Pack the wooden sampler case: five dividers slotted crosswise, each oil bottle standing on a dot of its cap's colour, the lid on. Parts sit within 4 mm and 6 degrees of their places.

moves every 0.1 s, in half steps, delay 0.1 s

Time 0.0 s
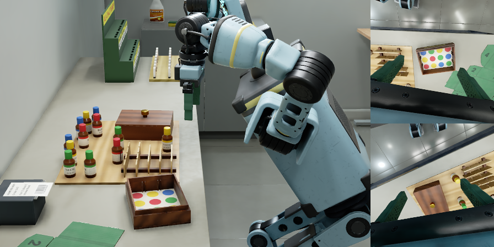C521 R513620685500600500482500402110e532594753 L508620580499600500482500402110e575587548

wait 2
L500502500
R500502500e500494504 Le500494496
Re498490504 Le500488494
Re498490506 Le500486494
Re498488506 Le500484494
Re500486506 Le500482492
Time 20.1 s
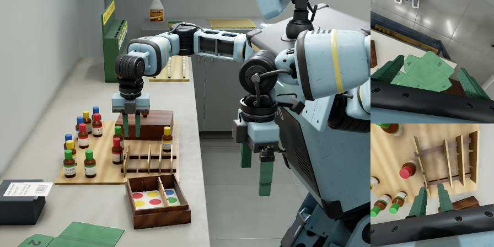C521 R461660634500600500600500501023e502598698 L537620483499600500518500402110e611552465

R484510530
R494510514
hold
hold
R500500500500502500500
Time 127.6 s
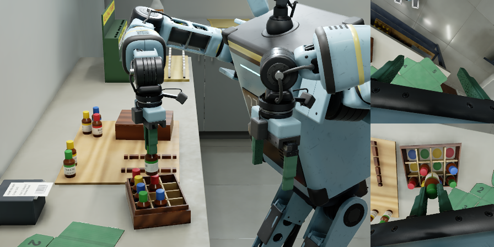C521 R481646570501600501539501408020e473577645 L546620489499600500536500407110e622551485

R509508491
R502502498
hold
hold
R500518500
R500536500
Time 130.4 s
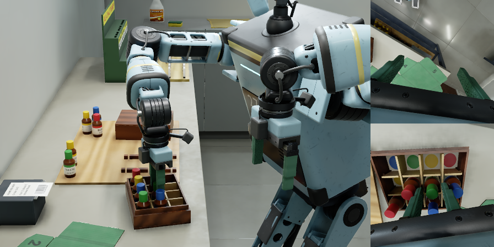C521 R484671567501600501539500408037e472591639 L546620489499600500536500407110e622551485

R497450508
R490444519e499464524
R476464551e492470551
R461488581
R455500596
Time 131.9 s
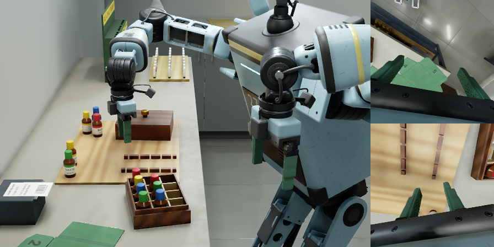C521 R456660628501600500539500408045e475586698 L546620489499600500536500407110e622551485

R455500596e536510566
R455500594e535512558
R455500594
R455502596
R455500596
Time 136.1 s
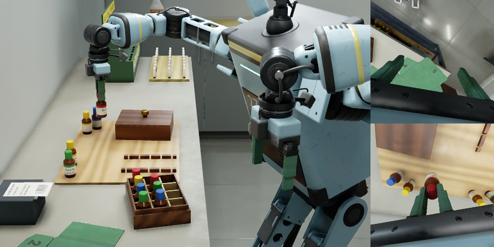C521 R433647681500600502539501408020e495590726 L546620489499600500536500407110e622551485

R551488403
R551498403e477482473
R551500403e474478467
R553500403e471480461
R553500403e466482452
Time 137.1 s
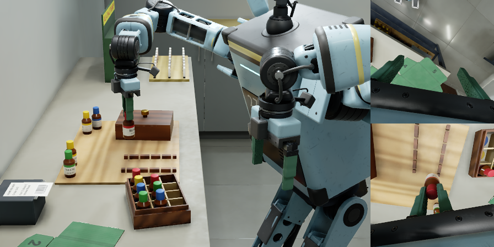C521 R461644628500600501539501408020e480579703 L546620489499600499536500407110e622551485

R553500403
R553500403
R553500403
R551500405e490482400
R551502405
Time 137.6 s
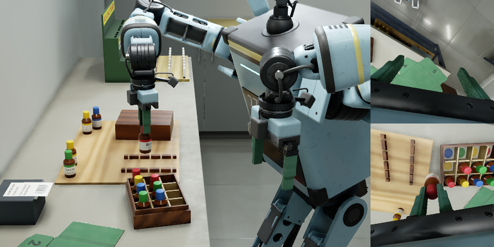C521 R475645601500600501539501408020e472575678 L546620489499600499536500407110e622551485

R551500403
R553502403
R553502403
R551504405e522498397
R546504414
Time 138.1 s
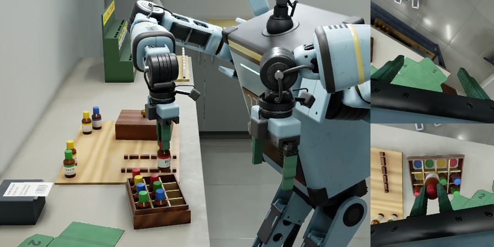C521 R490645574500600502539501408020e473573649 L546620489499600499536500407110e622551485

R542506427498500502500
R530510448
R516510468
R506506485
hold
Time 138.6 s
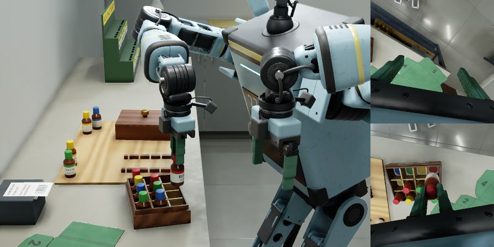C521 R498647559499600501539501408020e479575631 L546620489499600499536500407110e622551485

hold
R500516500
R500534500
R498546500
R498548500e499520490
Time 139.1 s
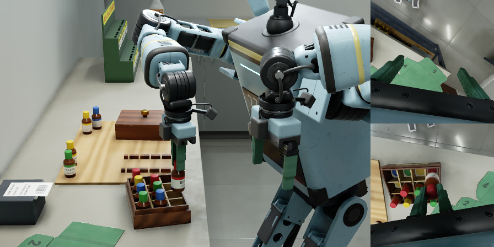C521 R498652559499600501539501408020e478577630 L546620489499600500536500407110e622551485

R500544498e501518488
R500536500e499516492
R500534500
R500532500
R500532500
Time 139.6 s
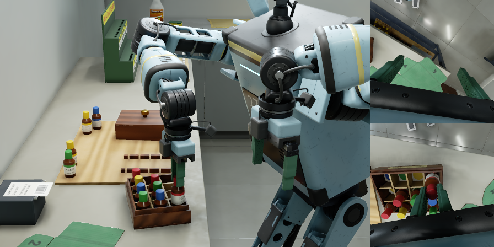C521 R498663559499600501539501408020e478582628 L546620489499600500536500407110e622551485

R500532500
R498530500
R500526500
R500516500
hold
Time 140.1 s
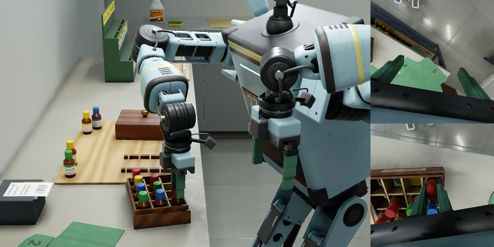C521 R498671559499600501539501408020e477588626 L546620489499600500536500407110e622551485

R500500500
hold
R500500500502500500517
hold
hold
hold
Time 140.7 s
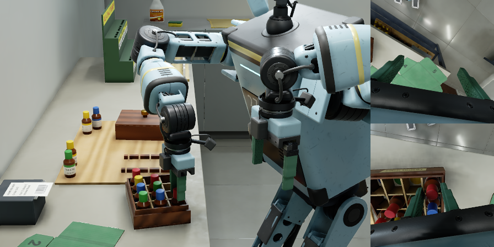C521 R498672559499600502539502408037e477588626 L546620489499600500536500407110e622551485

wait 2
R500484500
R500466500500500500508
R500444500e501466512
R493432509e500456520
R465446530e487466546
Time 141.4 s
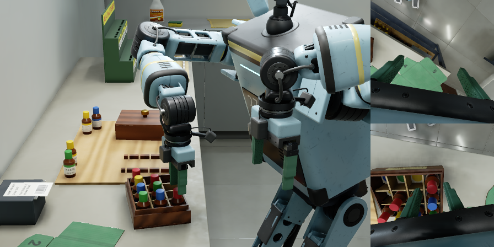C521 R498665559500600502539502408045e478584627 L546620489499600500536500407110e622551485

R436474556e474484572
R422492570e472494582
R420496572e475500581
R422498570500500500500e481502577
R423500568e485504576
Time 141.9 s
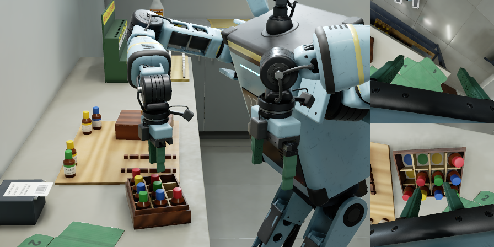C521 R482657573500600501539501408045e472579645 L546620489499600500536500407110e622551485

R422502570e489506574
R422500570e492508571
R422498570500500500500e496508567
R422500570e499508563
R422500570e500510554
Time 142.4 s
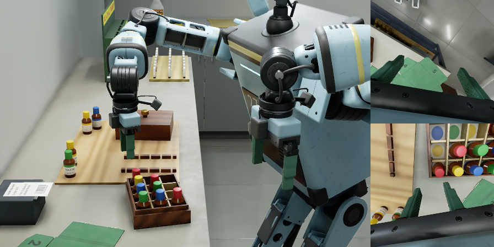C521 R460657592500600501539501408045e469581665 L546620489499600500536500407110e622551485

R422500570500500500500e502510550
R424504570e503510546
R421500568e505510540
R422502570500500500500e504512534
R422506570e503514528
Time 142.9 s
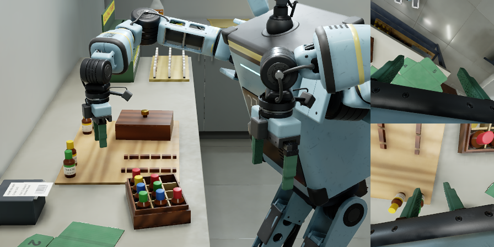C521 R439657612501600501539500408045e470584679 L546620489499600500536500407110e622551485

R424508570e500518520
R423506568e499516512
R431512561e498516504
R442516551
R462520535
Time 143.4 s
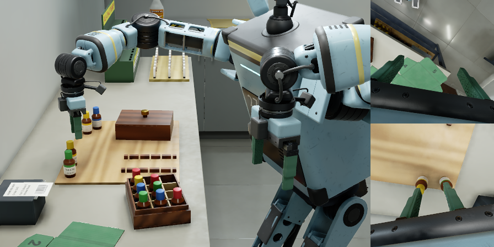C521 R418659631501600501539500408045e470589684 L546620489499600500536500407110e622551485

R480520518
R491512507
hold
hold
R500512498
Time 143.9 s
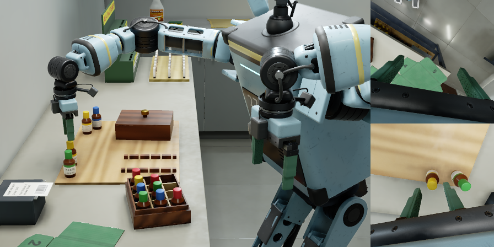C521 R412663636501600501539500408045e470592684 L546620489499600500536500407110e622551485

R500522500
R502528500
R500528500
R500526500
R500520500
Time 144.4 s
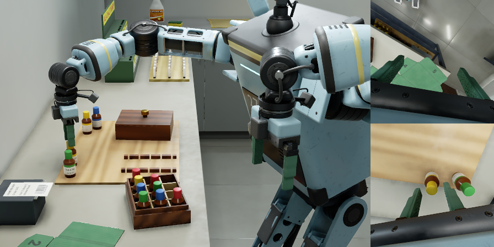C521 R413669636501600501539500408045e469595683 L546620489499600500536500407110e622551485

R500510500
R500504500
hold
R500500500500500500460
R500500500500500500460
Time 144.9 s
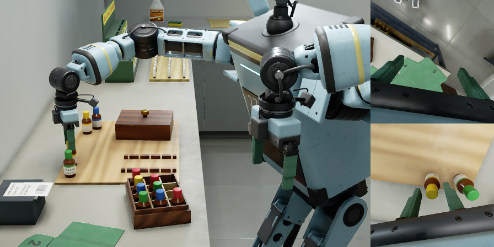C521 R413671636501600501539501408045e469596683 L546620489499600500536500407110e622551485

R500500500500500500460
hold
hold
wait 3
R500484500
R502464500e502476504
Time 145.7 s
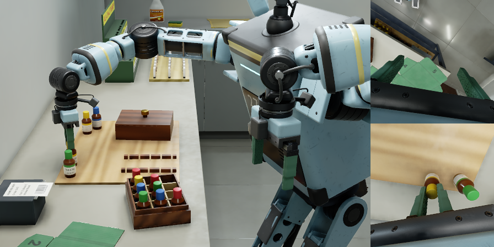C521 R413671636501600501539501408020e469596683 L546620489499600500536500407110e622551485

R505438495e505464505
R515420490e505460507
R534416478e507458511
R554424463e512456513
R571442451e509462507
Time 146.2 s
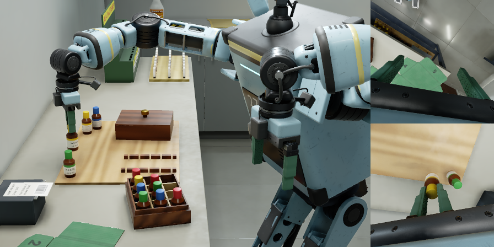C521 R416654633501600501539501408020e471587685 L546620489499600500536500407110e622551485

R580462444e509470505
R586480441e503480496
R587486439e503480490
R589496439e500482480
R589502437e499482474
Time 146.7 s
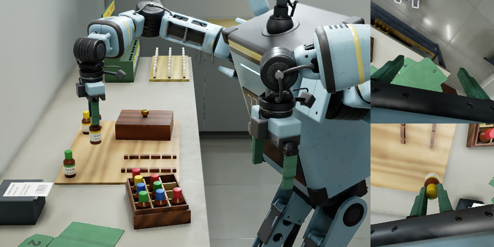C521 R438644618500600501539501408020e473579685 L546620489499600499536500407110e622551485

R589502437
R589500437
R591504439
R588504441
R580504444e500486446
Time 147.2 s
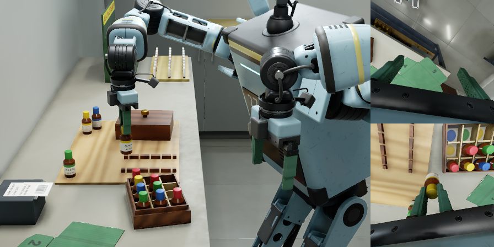C521 R463645601500600501539501408020e472575675 L546620489499600500536500407110e622551485

R571506451e502486447
R550510466e501494460
R530512480
R511506491
hold
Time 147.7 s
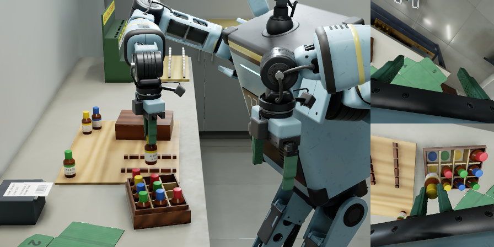C521 R479647589500600501539501408020e472573663 L546620489499600500536500407110e622551485

R500500500
hold
R500502500
R500518500
R500534502
R500544502500500502500
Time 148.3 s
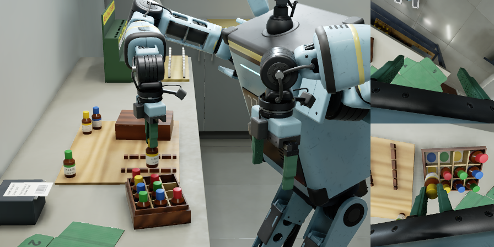C521 R480650589501600501539500408020e471574663 L546620489499600500536500407110e622551485

R500548500
R500544500
R500536500
R500532500e497512494
R500532500e497510494
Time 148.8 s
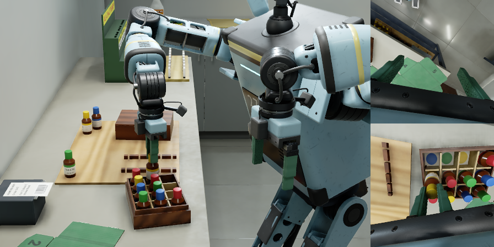C521 R480661589500600501539501408020e470580661 L546620489499600500536500407110e622551485

R500532500e497514494
R500534500e496520497
R498528498e497514494
R500528500
R500514500
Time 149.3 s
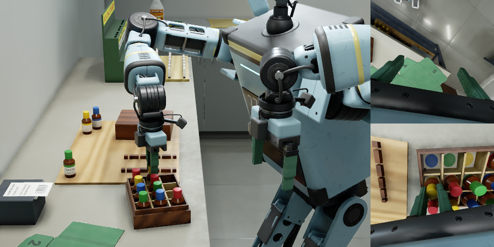C521 R480670589500600501539501408020e469584659 L546620489499600500536500407110e622551485

hold
hold
hold
R500500500500500500517
hold
hold
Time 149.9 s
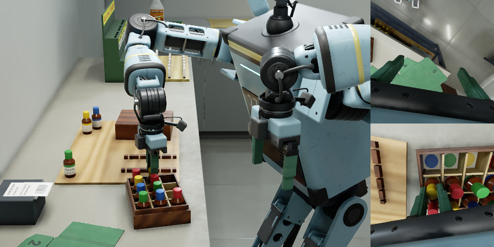C521 R480671589500600501539501408023e469585658 L546620489499600500536500407110e622551485

hold
hold
hold
R500482500
R498462500500500500508
R497440506
